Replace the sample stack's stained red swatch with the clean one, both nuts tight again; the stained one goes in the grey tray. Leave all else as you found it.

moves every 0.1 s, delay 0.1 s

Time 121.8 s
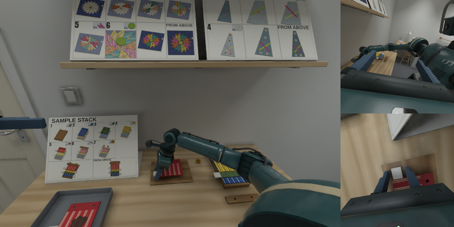C524 R482624365464593497490500599041e568576329 L440525293598507520520498402110e393579233

hold
hold
hold
hold
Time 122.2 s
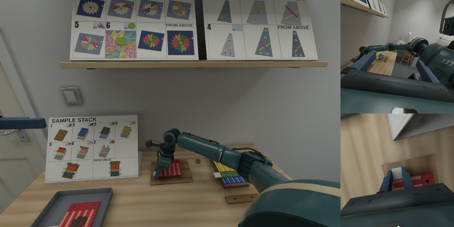C524 R482624365464593496490500599025e568576329 L440525293598507520520498402110e393579233

R500500500500501500492
hold
R500500500500500500500
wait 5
R500497500
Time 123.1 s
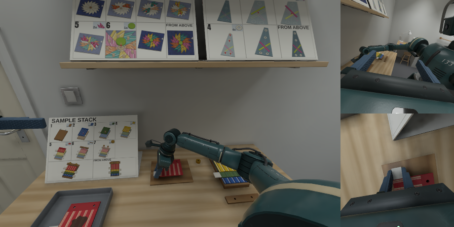C524 R482624365464593497490500600025e568576328 L440525293598507520520498402110e393579233

R500493500
R501486501
R503480501
R510476502
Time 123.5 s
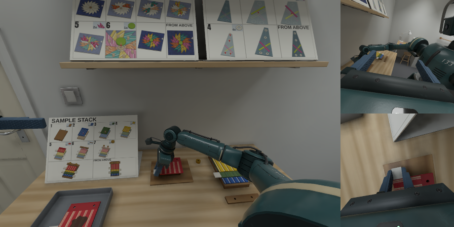C524 R483618365464593497490500600025e568574329 L440525293598507520520498402110e393579233

R520478503
R532486505
R541493506
R547498507
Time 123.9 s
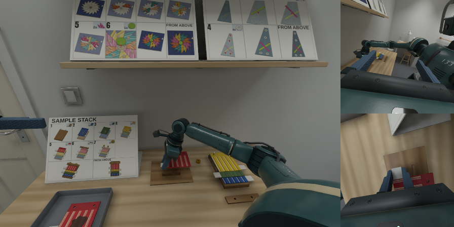C524 R494612367464593497491500600025e575571328 L440525293598507520520498402110e393579233

R550499508
R551500508
R550500507
R550499507501500500500
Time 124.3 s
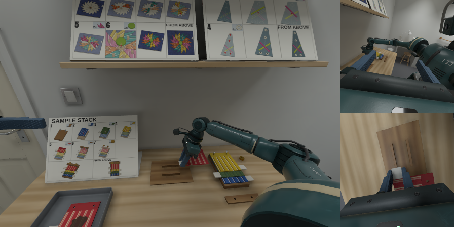C524 R518612370464593496491500600025e593562320 L440525293598507520520498402110e393579233

R550499508
R550499508
R548500507
R543500506
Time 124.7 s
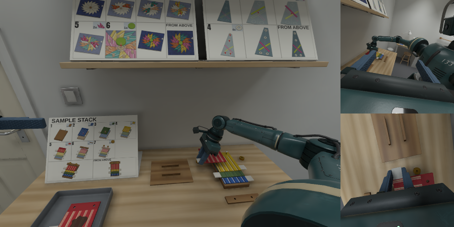C524 R540612374464593497491500600025e603553314 L440525293598507520520498402110e393579233

R535500506
R524500504
R515500502
R508500501
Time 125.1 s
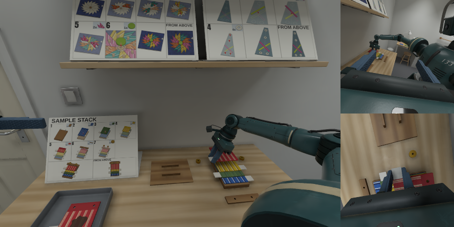C524 R552612376464593496491500600025e606548311 L440525293598507520520498402110e393579233

hold
hold
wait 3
R499499499
hold
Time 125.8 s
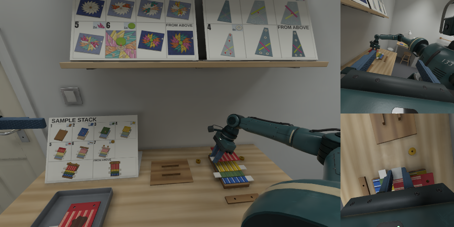C524 R552612376464593496491500600025e606548311 L440525293598507520520498402110e393579233

hold
hold
R500501500
R500503500501499500500
R500504500
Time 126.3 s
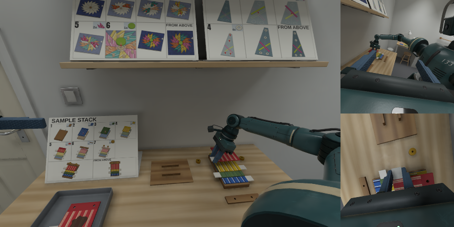C524 R552613376464593497490500599025e606548311 L440525293598507520520498402110e393579233

R501504500501500500500
R501504500
R500503500
R500503500
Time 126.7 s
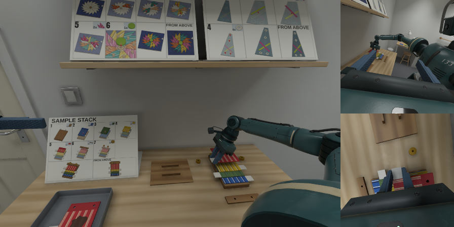C524 R552614376464593497490499599025e606548311 L440525293598507520520498402110e393579233

hold
R500502500
R500502500
R500503500
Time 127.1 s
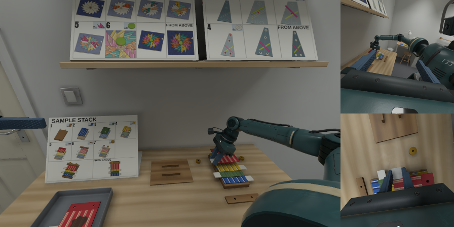C524 R552615376464593497490499599025e606548311 L440525293598507520520498402110e393579233

R500504500
R500505500
R500505500
R500505500
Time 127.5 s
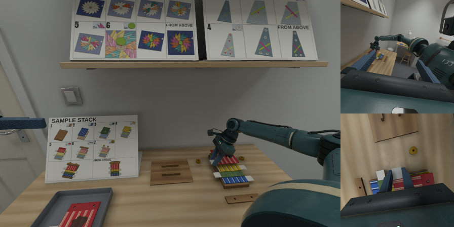C524 R552617376464593497490499599025e606549311 L440525293598507520520498402110e393579233

R500505500
R501505500
R501506500
R500505500
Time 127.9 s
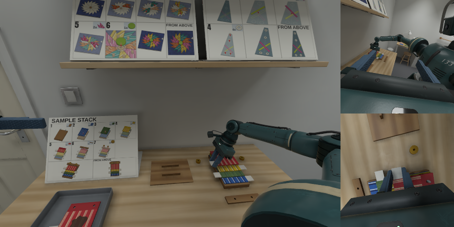C524 R552620376464593497490499599025e605550312 L440525293598507520520498402110e393579233

R500503500
R500502500
R500502500
R500502500
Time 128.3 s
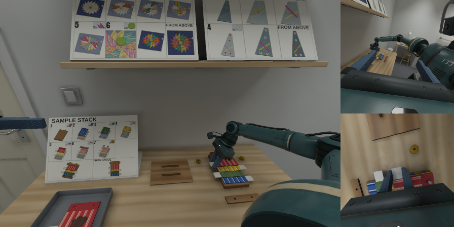C524 R552621376464593497490499599025e605550312 L440525293598507520520498402110e393579233

hold
hold
R500501500500500500511
hold
hold
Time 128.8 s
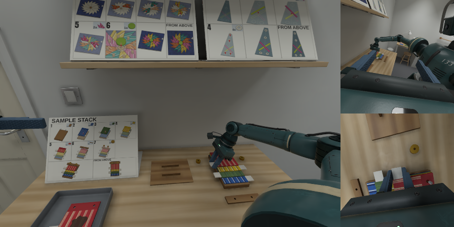C524 R552621376464593497490499599030e605551312 L440525293598507520520498402110e393579233

hold
R500498500
R500496500
R500494500
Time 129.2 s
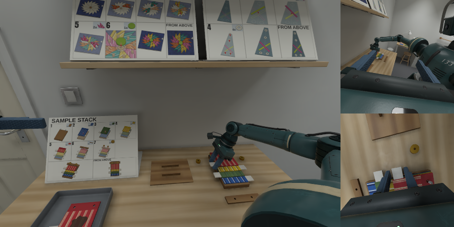C524 R552620376464593497490499599036e605550312 L440525293598507520520498402110e393579233

R500491500
R501487499500500499508
R502481497500500497500
R506481490500500495500
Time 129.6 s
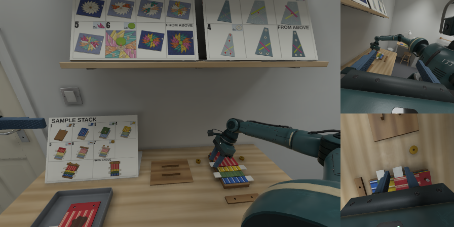C524 R553615375466594497490499599044e606548311 L440525293598507520520498402110e393579233

R510487481501500493500
R516493471501500492500e513466481
R521497462500500492500e511459478
R524499457500500492500
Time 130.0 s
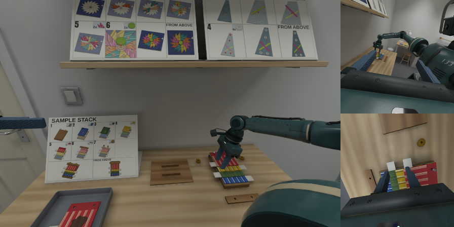C523 R558614364477597499491499600044e609537304 L438529295598507519519498402110e390582236

R525500454500499491500
R524501457500500491500
R522504462500500491500
R518511469500500492500
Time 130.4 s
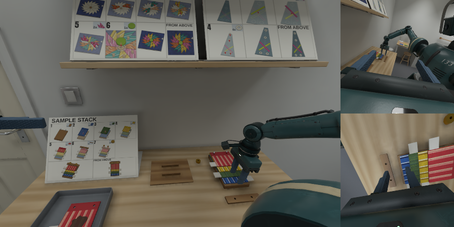C524 R569611346488599500490499600044e612518295 L440525293598507520520498402110e393579233

R512519479500500492500
R507521489500500493500
R503517496500500496500
R502511499500500498500
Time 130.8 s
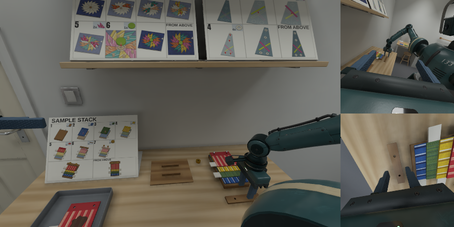C524 R574620338499600500490500600044e611515294 L440525293598507520520498402110e393579233

R501505500
hold
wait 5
R501500501
hold
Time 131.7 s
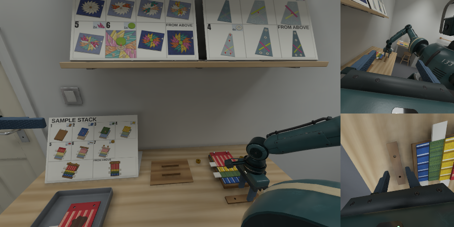C524 R574621338500600500490500600044e611515295 L440525293598507520520498402110e393579233

R500500500
hold
R500502500
R501507500
R501512500
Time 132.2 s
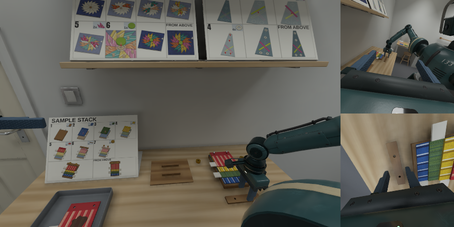C524 R574622338500600500490500600044e611516296 L440525293598507520520498402110e393579233

R501514500
R501514500
R500511500
R500507500
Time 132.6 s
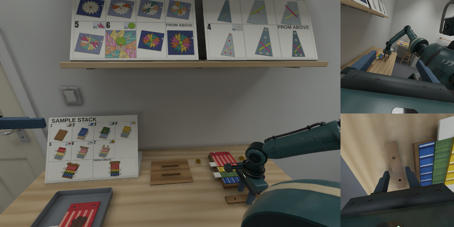C524 R575627338500600500490500600044e611520298 L440525293598507520520498402110e393579233

hold
hold
R500500500500500500476
hold
